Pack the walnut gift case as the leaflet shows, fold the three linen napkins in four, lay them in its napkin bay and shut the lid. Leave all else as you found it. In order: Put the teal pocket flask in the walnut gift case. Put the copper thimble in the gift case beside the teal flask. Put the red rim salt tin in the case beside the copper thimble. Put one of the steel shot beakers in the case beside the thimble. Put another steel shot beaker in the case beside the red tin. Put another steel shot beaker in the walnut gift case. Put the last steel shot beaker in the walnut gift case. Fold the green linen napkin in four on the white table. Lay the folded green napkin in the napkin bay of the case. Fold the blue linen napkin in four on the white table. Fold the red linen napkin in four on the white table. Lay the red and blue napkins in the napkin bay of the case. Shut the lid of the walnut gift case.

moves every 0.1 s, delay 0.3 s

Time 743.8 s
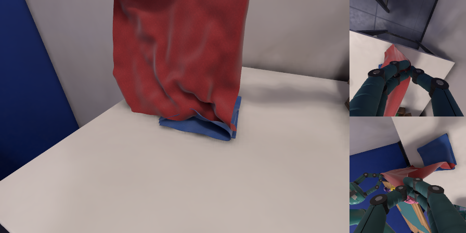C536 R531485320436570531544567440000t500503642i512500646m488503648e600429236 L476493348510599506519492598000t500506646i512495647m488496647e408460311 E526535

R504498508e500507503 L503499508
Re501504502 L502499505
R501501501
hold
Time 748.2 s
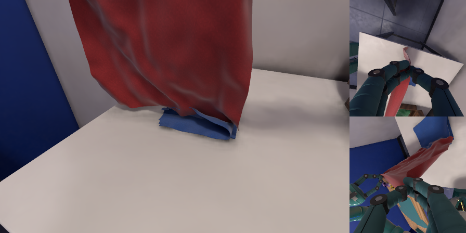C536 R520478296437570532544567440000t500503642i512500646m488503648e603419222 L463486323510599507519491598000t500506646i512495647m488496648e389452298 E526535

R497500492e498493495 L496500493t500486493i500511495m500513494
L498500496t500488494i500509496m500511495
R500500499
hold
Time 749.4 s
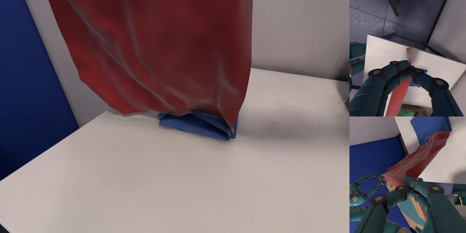C536 R517479290437570532544567440000t500503642i512500646m488503648e603415220 L461486317510599507519491598000t500506646i512495647m488496648e386450294 E526535

hold
hold
hold
hold
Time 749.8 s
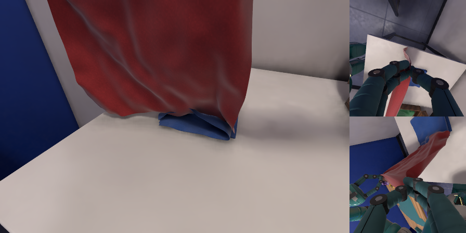C536 R517479290437571532544567440000t500503642i512500646m488503648e603415220 L461486317510599507519491598000t500506646i512495647m488496648e386450294 E526535

hold
hold
hold
hold
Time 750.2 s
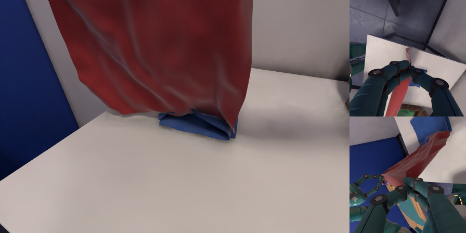C536 R517479290437571532544567440000t500503642i512500646m488503648e603415220 L461486317510599507519491598000t500506646i512495647m488496648e386450294 E526535

hold
R501500503 L501500503
R502500506 L502500507
R503501510 L502501510
R503501512 L503502512
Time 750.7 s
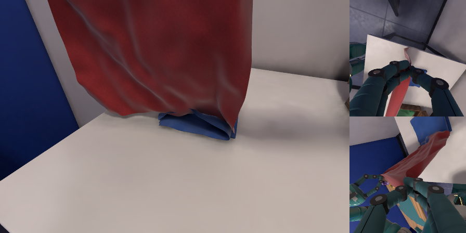C536 R517479290437571532544567440000t500503642i512500646m488503648e602416220 L461486317510599507519491598000t500506646i512495647m488496648e386451295 E526535

R503500513 L503502513e505502505
R503501512 L503501513e504501504
R504502512 L504502512
R504502512 L504503512
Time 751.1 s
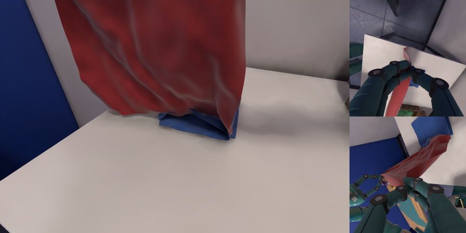C536 R518479295436571531544567440000t500503642i512500646m488503648e602418223 L462487321510599507519491598000t500506646i512495647m488496648e388452297 E526535

R505503512 L504504512
R504503512 L504504512
R504504511 L504504512
R505505511 L505505511
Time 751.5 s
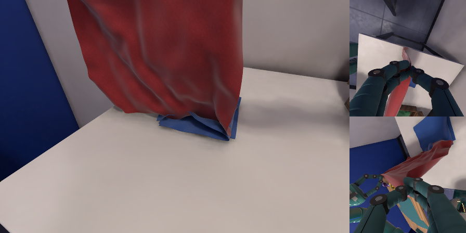C536 R520480300436571531544567440000t500503642i512500646m488503648e602420226 L463488327510599507519492598000t500506646i512495647m488496648e391454300 E526535

R506505511 L505506511
R505506510 L505507511
R505506510 L505506510
R506507510 L505506510
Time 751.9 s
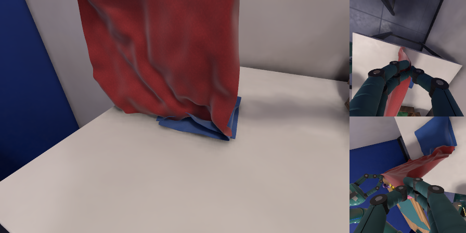C536 R522482305436571531544567440000t500503642i512500646m488503648e602424229 L465490332510599507519491598000t500506646i512495647m488496648e394456302 E526535

R506507510 L505507510
R506507510 L505508510
R505507509 L505508509
R506507509 L505508509
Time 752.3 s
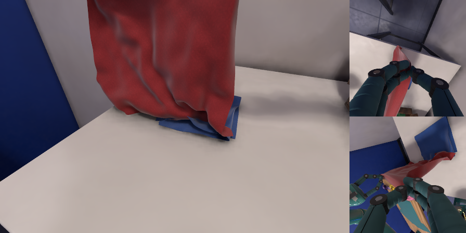C536 R524485309436571532544567440000t500503642i512500646m488503648e602427232 L468493336510599507519492598000t500506646i512495647m488496648e397458304 E526535

R506508508 L505508509
R506508508 L505508508
R505507507 L504507507
R504504505 L503505506
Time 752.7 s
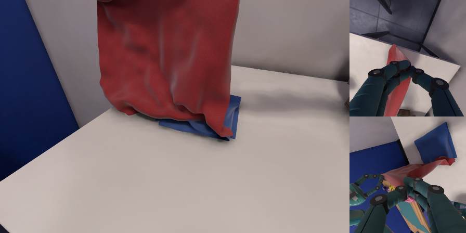C536 R526488313437571532544567440000t500503642i512500646m488503648e602431234 L470496340510599507519491598000t500506646i512495647m488496648e400460306 E526535

R502502503
L501500501
hold
hold
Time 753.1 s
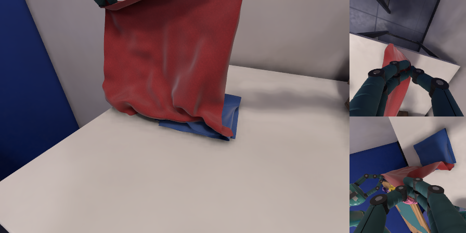C536 R528491316437571531544567440000t500503642i512500646m488503648e602433236 L472499343510599507519492598000t500506646i512495647m488496648e401461307 E526535

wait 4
R501500502 L501500502
R503500504 L502500505
R504500505 L503501507
R504500506 L504501507
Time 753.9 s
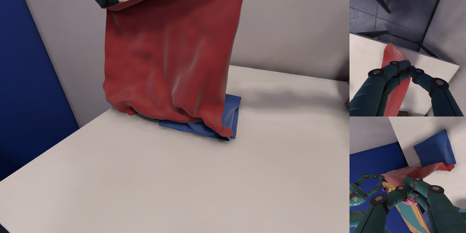C536 R528491317437571532544567440000t500503642i512500646m488503648e602433236 L472499343510599507519491598000t500506646i512495647m488496648e402462307 E526535

R504500507 L504500507
R504500507 L504500507
R504500507 L504500507
R504500506 L504500507
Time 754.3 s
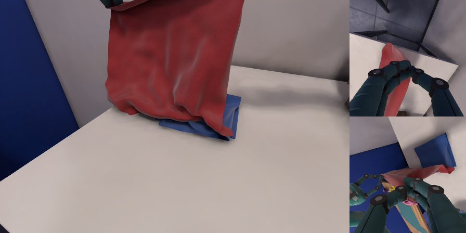C536 R530491319437571531544567440000t500503642i512500646m488503648e602434237 L474499346510599507519491598000t500506646i512495647m488496648e404462309 E526535

R504500506 L503500507
R503500505 L503500506
hold
hold
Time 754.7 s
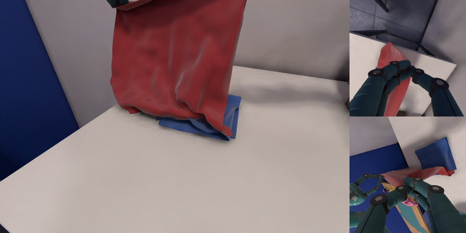C536 R532491322436571531544567440000t500503642i512500646m488503648e601436238 L475499349510599507519491598000t500506646i512495647m488496648e407462310 E526535

hold
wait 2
R502502502 L501502502
R503504505 L502505504
R504506507 L503507507
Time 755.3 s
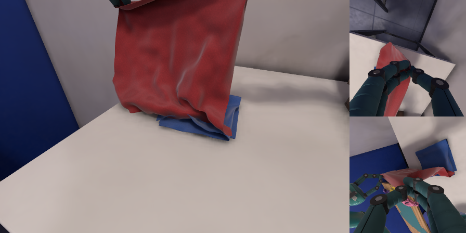C536 R532491323437571532544567440000t500503642i512500646m488503648e601436239 L476499350510599507519491598000t500506646i512495647m488496648e408463310 E526535

R504507508e497503505 L503508509
R505508509 L504508509
R505507509 L504508508
R505507509 L504508508
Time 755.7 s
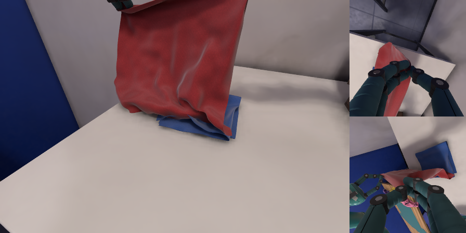C536 R533493325436571531544567440000t500503642i512500646m488503648e600438240 L477501352510599507519492598000t500506646i512495647m488496648e410464311 E526535

R504507509 L504509509
R504508509 L504509509
R505509508 L504508508
R505508508e499513505 L504508508
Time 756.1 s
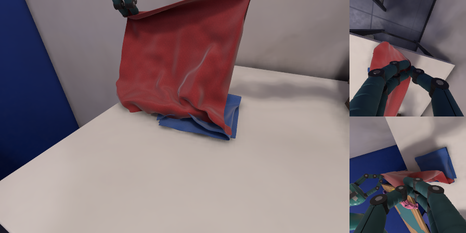C536 R535496329436570532544567440000t500503642i512500646m488503648e599441243 L479504356510599507519491598000t500506646i512495647m488496648e412466312 E526535

R505508508e500515505 L504509508
R504509508 L504510508
R504510508 L504510508
R504508508 L504508508
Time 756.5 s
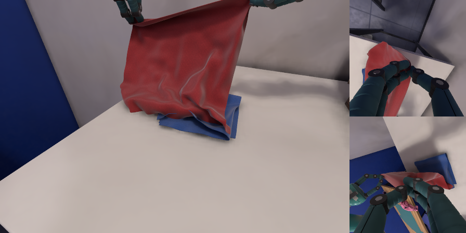C536 R537499332436571531544567440000t500503642i512500646m488503648e598446245 L480508359510599507519492598000t500506646i512495647m488496648e416467313 E526535

R504509507 L503509508
R504509507 L503509508
R504509508 L504509508
R504509508 L504509508
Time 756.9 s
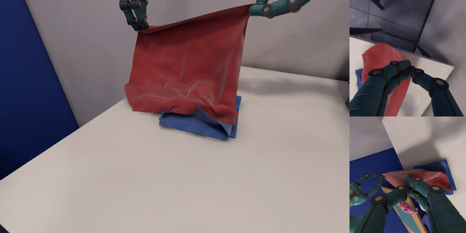C536 R539504336436571531544567440000t500503642i512500646m488503648e597451248 L482512363510599507519492598000t500506646i512495647m488496648e419469314 E526535

R504509508 L504509507
R503507507e497512503 L503508506
R502505505e498511502 L502506505
R502503502e500506500 L501503503
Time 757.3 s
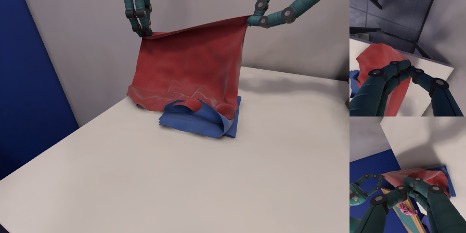C536 R540508339436571531544567440000t500503642i512500646m488503648e595455250 L484516366510599507519492598000t500506646i512495647m488496648e422471315 E526535

hold
hold
hold
hold
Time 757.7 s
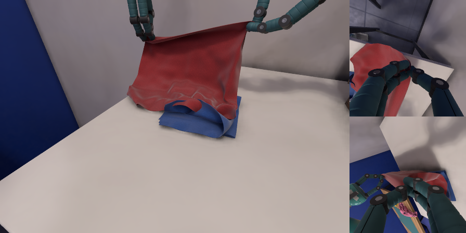C536 R541509341437571532544567440000t500503642i512500646m488503648e594458251 L485518368510599507519491598000t500506646i512495647m488496648e423471315 E526535

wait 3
R499500497 L499500498
R498500494 L497500495
R497500491 L496500492e490497498
R496500489 L495500491e489497497
R495500488 L495500490t500487493i500510495m500512494
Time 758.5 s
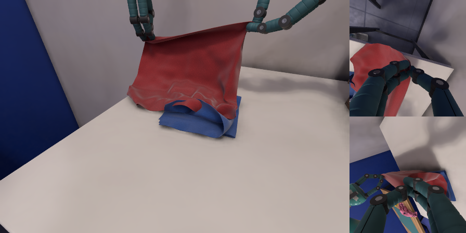C536 R541510340437571532544567440000t500503642i512500646m488503648e595457250 L484518367510599507519491598000t500506646i512495647m488496648e422472315 E526535

R495499488 L495500490t500488494i500509496m500511495
R494500488 L495501490
R495500489 L495500491
R495500489 L494501491
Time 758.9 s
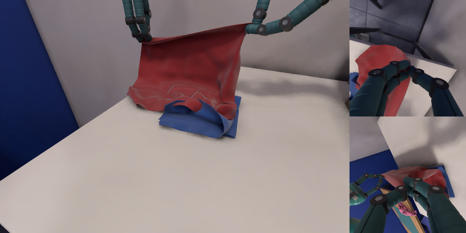C536 R539510336437571532544567440000t500503642i512500646m488503648e598455247 L482518363510599507519491598000t500506646i512495647m488496647e417471314 E526535

R495500488 L495501490
R495501488 L495501490t500487493i500510495m500512494
R495501489 L495502491t500488494i500509496m500511495
R495502489 L495503491t500485493i500511495m500513494
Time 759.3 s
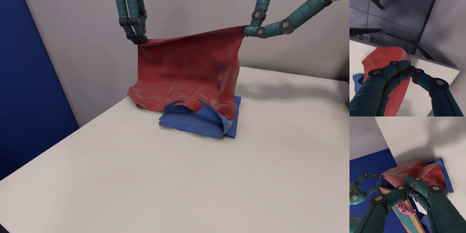C536 R536510331437571532544567440000t500503642i512500646m488503648e601453245 L480518359510599507519491598000t500506646i512495647m488496647e413471312 E526535

R495501489 L495502491t500483491i500513494m500515493
R494502488 L495502491t500481490i500514493m500517492
R495502488 L496502491t500479488i500516492m500518491
R495502488 L495502491t500477486i500518490m500520489
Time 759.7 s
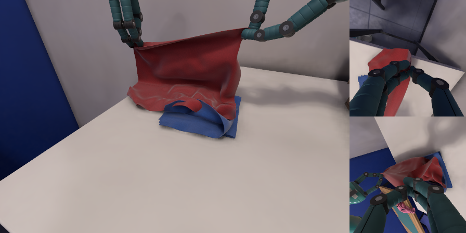C536 R534511326437571532544566440000t500503642i512500646m488503648e603452242 L478519355510599507519491598000t500506646i512495647m488496647e409471311 E526535

R495501489 L495502491t500479488i500516492m500518491
R494501489 L495503490t500477486i500518491m500520489
R495501489 L495503491t500476485i500518490
R496502490 L496502493
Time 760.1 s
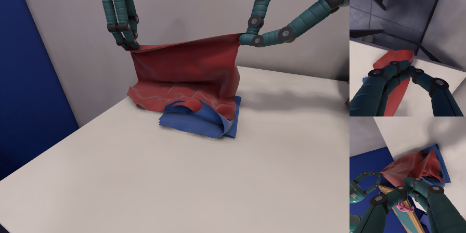C536 R532511321437571532544566440000t500503642i512500646m488503648e604450240 L476520351510599507518491598000t500505646i512495647m488497647e406471309 E526535

R497502493e501494498 L497502494
L498501497
R500499499
Lt500478487i500517491m500519490
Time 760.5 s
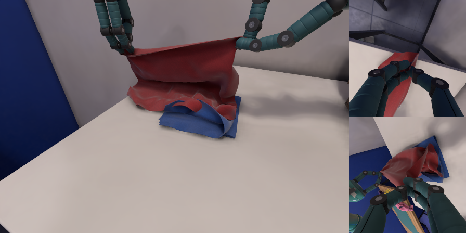C536 R529512317437571532544566440000t500503642i512500646m488503648e605448239 L475521347510599507518491598000t500505645i512495646m488497647e403471308 E526535

Lt500484492i500512494m500514493
hold
Lt500481490i500514493m500516492
Lt500479488i500516492m500518490
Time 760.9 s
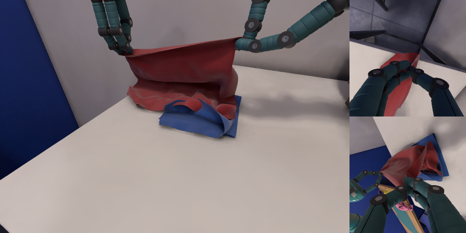C536 R529512316437571532544566440000t500503642i512500646m488503648e605447239 L474520347510599507519491598000t500505646i512495647m488496647e403471308 E526535

L500499500t500476485i500519490m500521488
R500497499 L499497499
R500493498 L499493498t500478487i500517491m500519490
R499487497 L498488496t500482490i500514493m500516492
R499483495 L497483494t500484491i500512494m500514493
R498480495 L497481493t500481490i500514493m500516492
R498481495 L497481494t500479488i500516492m500518491
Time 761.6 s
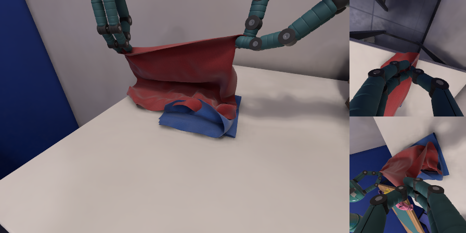C536 R529510316437571532544566440000t500503642i512500646m488503648e605445238 L474518346510599507519491598000t500505645i512495646m488497647e402470308 E526535

R499481495 L497481494t500477486i500518490m500520489
R499481496 L497481494t500476485i500519490
R498481496 L497481494t500478487i500517491m500519490
R498481495 L497481494t500476486i500518491m500521489
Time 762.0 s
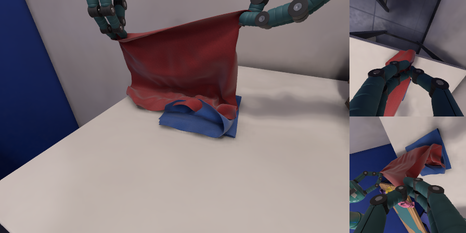C536 R528502314437571532544566440000t500503642i512500646m488503648e606440236 L473510343510599507519491598000t500505645i512495647m488497647e401466307 E526535

R498481494 L496482492t500478487i500517491m500519490
R497482493 L496483491t500482490i500514493m500516492e495488496
R496483491 L495483490t500479488i500516492m500518491
R496484489 L494484489t500477487i500518491m500520490
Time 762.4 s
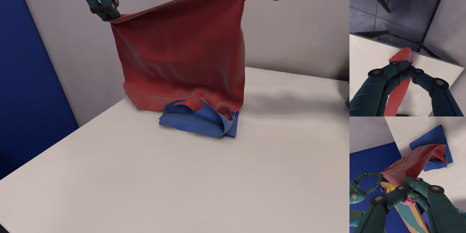C536 R527493312437571532544566440000t500503642i512500646m488503648e606436234 L471502341510599507519491598000t500505645i512495646m488497647e399462306 E526535

R495487488 L494486487t500482490i500514493m500516492
R495486488 L493486487
R494486487 L493486487t500479488i500516492m500518490
R494487487 L493487486t500477486i500518490m500520489
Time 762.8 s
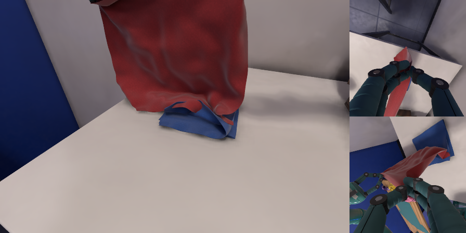C536 R525487308437571532544566440000t500503642i512500646m488503648e606432230 L469495336510599507519491598000t500505645i512495647m488497647e397458304 E526535

R494489486e499487491 L493488485t500476485i500519490
R493490485 L492490485
R493493484 L491493484
R492495483 L491495482
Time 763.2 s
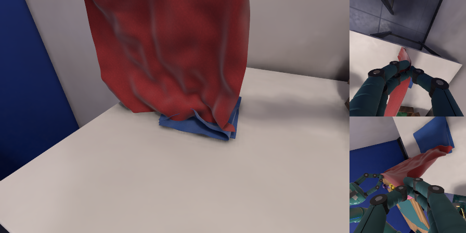C536 R523481302437571532544567440000t500503642i512500646m488503648e606427227 L466489330510599507519491598000t500505645i512495646m488497647e393455301 E526535

R492498483 L491498482
R493500484 L491500483
R494501487 L493501487
R496500491 L495501491
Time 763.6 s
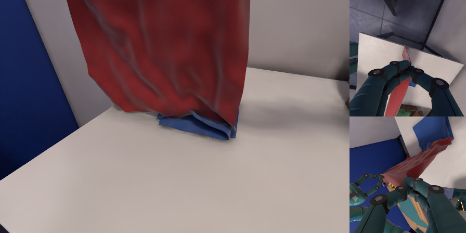C536 R519478295437571532544567440000t500503642i512500646m488503648e606422223 L463486322510599507519491598000t500506645i512496646m488497647e388452297 E526535

R498500495 L498500496
hold
L500500500t500478487i500516491m500519490
Lt500484491i500512494m500514493
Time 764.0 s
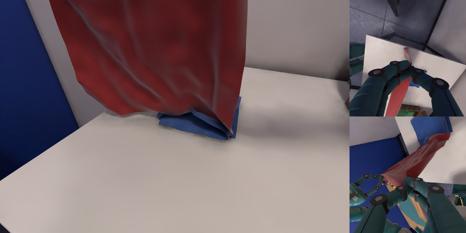C536 R517478290437571532544567440000t500503642i512500646m488503648e604418221 L460486317510599507519491598000t500506645i512496646m488497647e385450294 E526535

Lt500488494i500508496m500511495
hold
hold
hold
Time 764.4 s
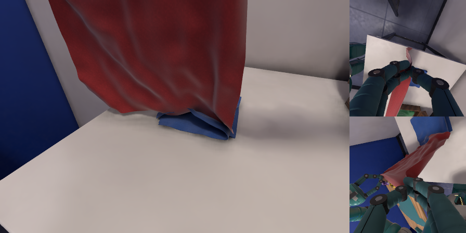C536 R517478290437571532544567440000t500503642i512500646m488503648e604418221 L460486317510599507519491598000t500506646i512495646m488497647e385450294 E526535

hold
hold
hold
hold
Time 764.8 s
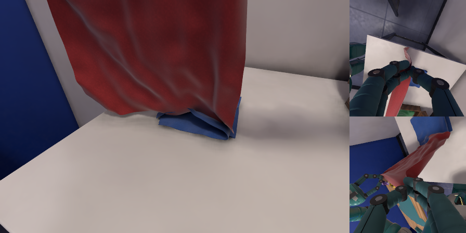C536 R517478290437571532544567440000t500503642i512500646m488503648e604418221 L460486317510599507519491598000t500506646i512495646m488496647e385450294 E526535

hold
hold
hold
hold
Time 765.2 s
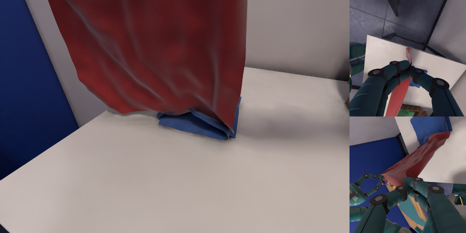C536 R517478290437571532544567440000t500503642i512500646m488503648e604418221 L460486317510599507519491598000t500506646i512495646m488496647e385450294 E526535

hold
hold
R501500503e497497501 L499501503
R501500507e496499504 L499502507
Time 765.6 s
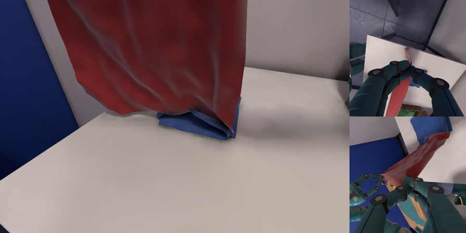C536 R517478290437571532544567440000t500503642i512500646m488503648e604418221 L460486317510599507519491598000t500506646i512495646m488496647e385450294 E526535

R500501511 L499504510
R501502512 L500505511
R503504513 L501508511
R503502512 L502508510
